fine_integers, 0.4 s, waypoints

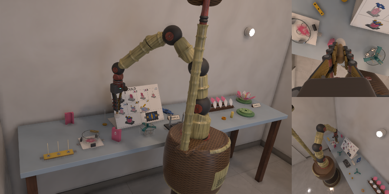R 538 199 217, 0 -1 -100, 1 -100 1, 13. Base. Camera -644 1179 938, 64 -67 -38, -70 -71 7
53837,19856,21732,31271,154,-14,1342,0,0,0

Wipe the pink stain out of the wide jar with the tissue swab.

56844,34563,19034,31360,163,21,10,22,-1,0
